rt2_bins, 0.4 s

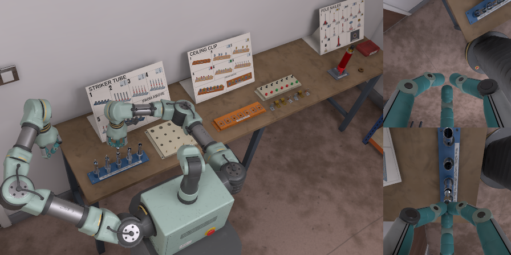R 519 36 197, 3 -1 -100, -86 50 -3, 1, tips 0 -9 147, 7 4 146, -7 4 146. L 471 332 388, 0 0 -100, 0 -100 0, 9, tips 0 13 147, 11 -6 146, -11 -6 147. Base. Camera -476 455 1687, 48 -40 -78, -52 -85 11

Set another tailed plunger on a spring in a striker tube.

0 128 128 117 128 128 128 255 128 128 128 128 128 128 128 128 128 128 128 128 128 128 128 237 128 128 128 128 128 128 128 128 128 128 128 128
